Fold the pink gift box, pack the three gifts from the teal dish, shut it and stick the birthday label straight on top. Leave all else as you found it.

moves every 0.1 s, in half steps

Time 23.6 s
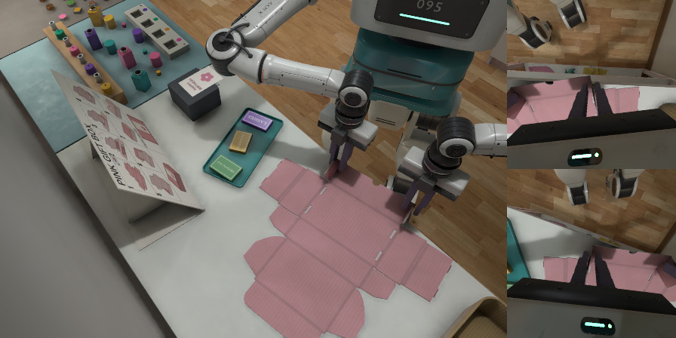C557 R548716393498600496577499437018e481649427 L588716360497600496577500437018e663637350

R494448500500500500511 L500446494502500501512
R473454499499500496500 L503456474506500502500
R449470501499500491522 L508472450509500503522
R425492501498500489500 L512490426511500504500
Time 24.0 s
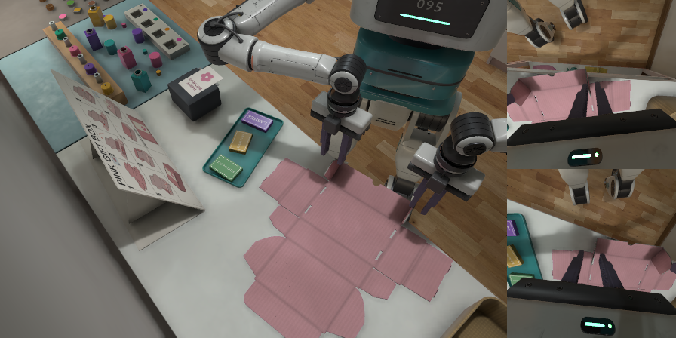C557 R542706393501600495577496437040e476644433 L589706353496600500578504437018e667632350

R413510500498500489500 L515508412511502504500
R408522503 L518522409
R409530505 L519530411
R414538509500500500500 L522538416
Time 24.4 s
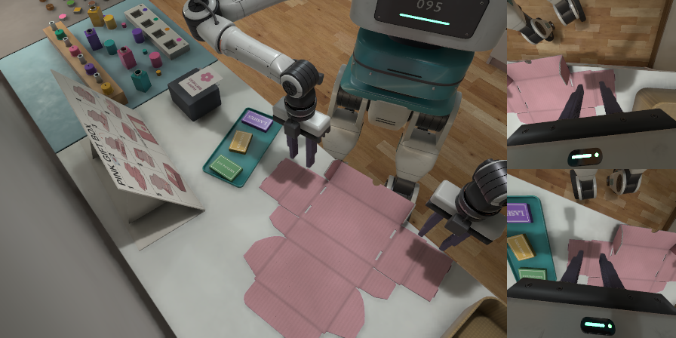C557 R522710393507600495577491437040e467643452 L594710334494600506577509437040e670635351

R421542507 L521544425
R442540507 L516542444
R464534506 L510534465
R484518503 L506518483
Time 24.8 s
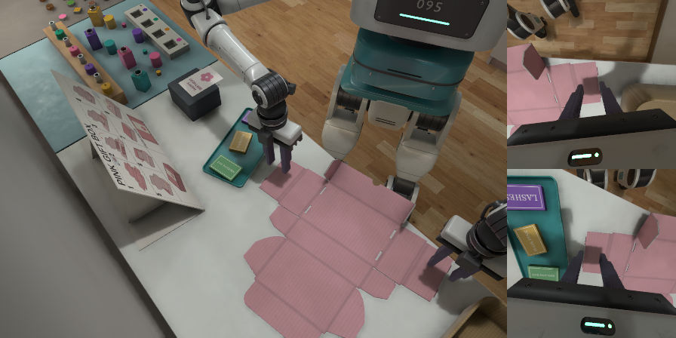C557 R509719394507600495577491437040e465643462 L597719321494600506577509436040e668639351

R496506501
hold
hold
R501516498 L497516503
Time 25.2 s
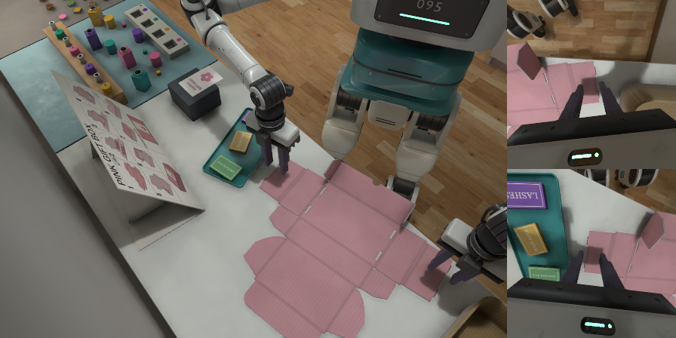C557 R508720394507600495577491437040e465643462 L598720321494600505577508436040e668639351

R501530496 L494530504
R504532495 L494534504502498501500
R504526495 L495528502
R505516498 L495518502
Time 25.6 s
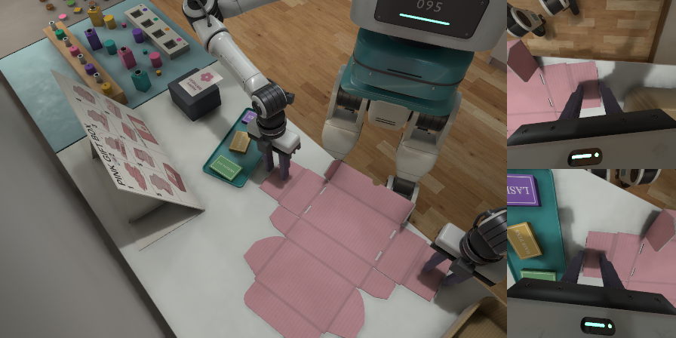C557 R509726393507600495577491437040e466646460 L596726321493600506577509437040e666642351

R506508496 L494508504
R506504494 L494504506e496494499
R509502493 L493502508
R510496491499498497500 L492496510
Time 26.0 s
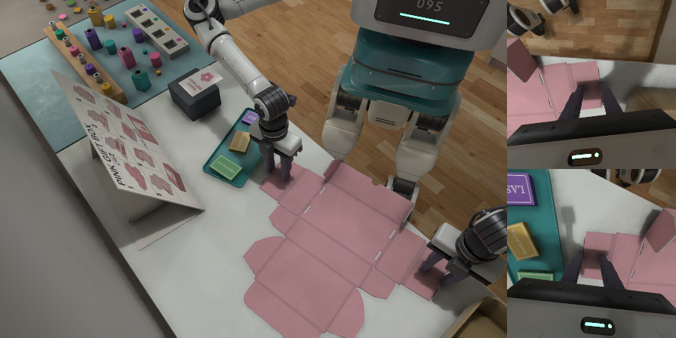C557 R510727393506600495577492437041e466647459 L595727322494600505578508437040e665641351

R507488492497498497500 L493488508503502503500
R509478493494500494500 L489478507504502506500
R512472491492500493500 L488474509504500506500
R513468488492500493500 L485470512505500508500
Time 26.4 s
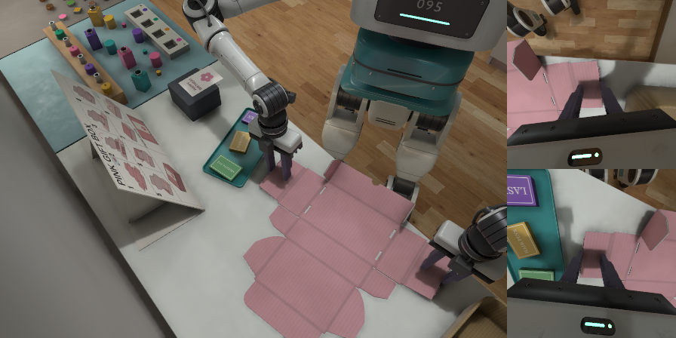C557 R510723393508599493577490437041e466646460 L595723322492600506577510438041e666640351

R516466485493500491500 L481466517507502509500
R521466482493498491500 L478466520509502510500
R524468481491498490500 L475470521509502510500
R527472478491500490500 L472474524509502510500
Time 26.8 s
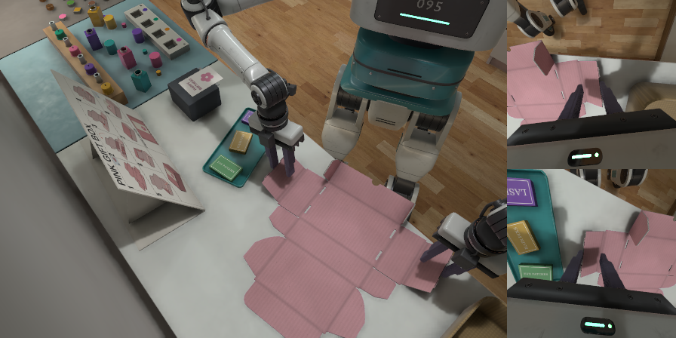C557 R512716390512599490577484438041e465643461 L593716325488599510577516438041e668638351

R528478476493500491500 L472480524507500509500
R524488481495500492500 L478490520505500508500
hold
R499512502499500497500 L500514500502502501500
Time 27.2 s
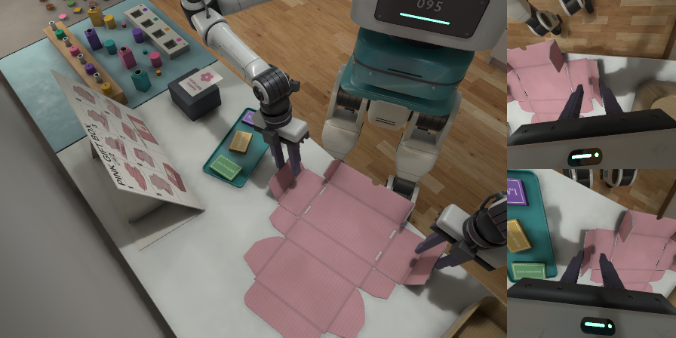C557 R516712388516598487576480438041e465643460 L589712327484598512576520438040e668637351

R490524511501500503500 L512526490499502496500
R484532514503500503500 L515532488498500495500
R488534510505500504500 L512534490497500497500
R490534509505500504500 L510536491497500497500
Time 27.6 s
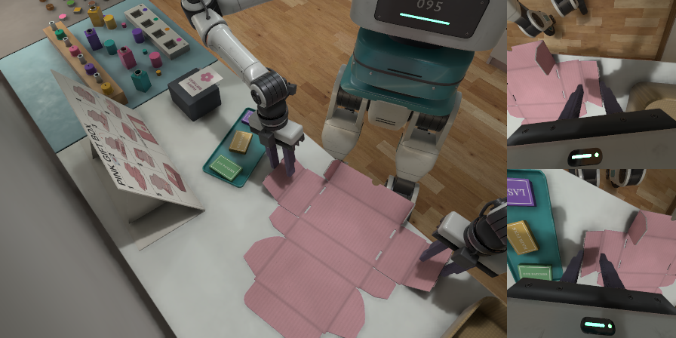C557 R512718391511599490576485437041e465644461 L593717324488599509577515438041e668638351

R493530508503498503500e501500496 L509532493498502495500
R490516509503498503500 L509518493496502494500
R487502512505500504500 L512504490495500496500
R490498511 L510498491
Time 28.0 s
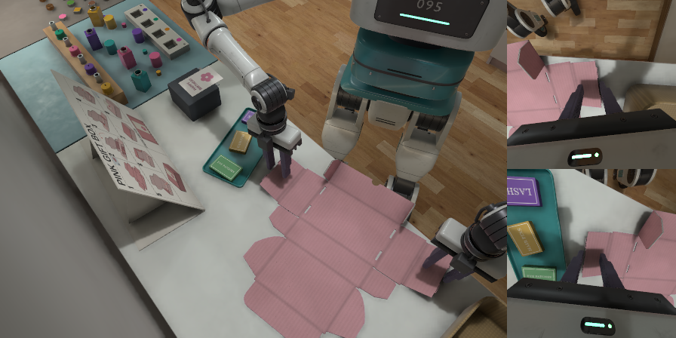C557 R509721393508600494577490437040e465644461 L596721322493600506577509437040e667639351

hold
L501498498
R500500500499500502500
hold
